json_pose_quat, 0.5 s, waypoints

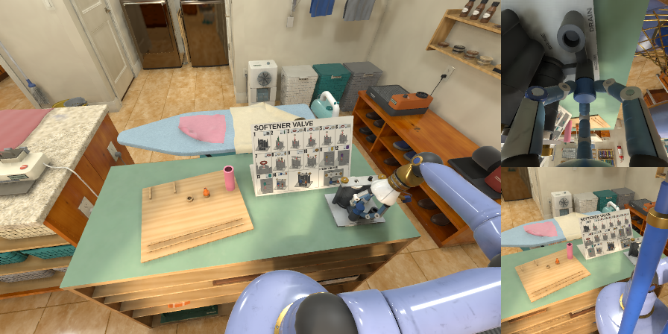R 404 -310 83, 9 39 -92, -74 64 20, 30, tips 0 -22 146, 20 12 146, -20 12 146. Base. Camera 21 140 750, 69 -9 -72, -13 -99 0
{"arm": {"position": [0.404, -0.310, 0.083], "rotation": [0.122, -0.390, 0.898, 0.166], "gripper": 0.030, "thumb": [0.000, -0.022, 0.146], "index": [0.020, 0.012, 0.146], "middle": [-0.020, 0.012, 0.146]}, "base": [0.000, 0.000, 0.000]}

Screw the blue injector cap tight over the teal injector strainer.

{"arm": {"position": [0.401, -0.307, 0.084], "rotation": [0.182, 0.029, 0.978, 0.102], "gripper": 0.015, "thumb": [0.000, -0.009, 0.141], "index": [0.005, 0.003, 0.139], "middle": [-0.006, 0.003, 0.139]}}
